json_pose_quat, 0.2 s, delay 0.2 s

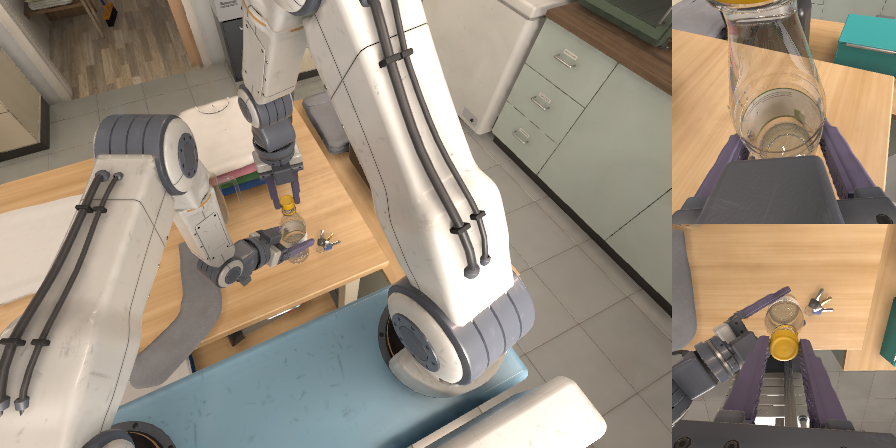R 662 -119 1092, 0 -1 -100, -10 -100 1, 30. L 667 -134 935, 35 -74 -57, -90 -44 1, 59. Camera 224 -30 1661, 50 -23 -83, -42 -91 0
{"right": {"position": [0.662, -0.119, 1.092], "rotation": [0.004, 0.999, -0.049, 0.001], "gripper": 0.030}, "left": {"position": [0.667, -0.134, 0.935], "rotation": [0.248, 0.753, -0.469, 0.390], "gripper": 0.059}}

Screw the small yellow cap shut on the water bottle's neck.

{"right": {"position": [0.661, -0.119, 1.086], "gripper": 0.000}, "left": {"gripper": 0.056}}
